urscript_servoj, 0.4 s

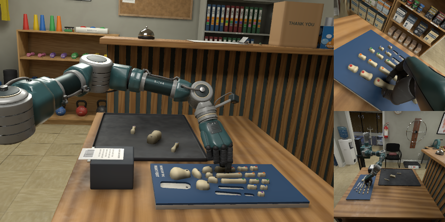R joints 99 22 98 81 -137 -62 88, 231 -694 32, 2 -20 -98, -99 -13 0, 9, tips 16 30 125, 16 64 126, 6 44 67, -10 42 59, -22 41 53. Torso joints 502. Base. Camera -593 -414 413, 96 -12 -26, -11 -99 6
servoj([1.7352, 0.3761, 1.7027, 1.4069, -2.3864, -1.0857, 1.5302])
rq_move(232)
set_thumb([0.016, 0.030, 0.125])
set_index([0.016, 0.064, 0.126])
set_middle([0.006, 0.044, 0.067])
set_ring([-0.010, 0.042, 0.059])
set_little([-0.022, 0.041, 0.053])
set_torso([0.502])
set_base([0.000, 0.000, 0.0000])

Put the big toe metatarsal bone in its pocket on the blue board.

servoj([1.7696, 0.3696, 1.6901, 1.4087, -2.4176, -1.0937, 1.5282])
rq_move(218)
set_thumb([0.016, 0.026, 0.125])
set_index([0.016, 0.065, 0.126])
set_middle([0.006, 0.044, 0.068])
set_ring([-0.010, 0.041, 0.059])
set_little([-0.022, 0.041, 0.054])
set_base([0.000, 0.000, -0.0001])
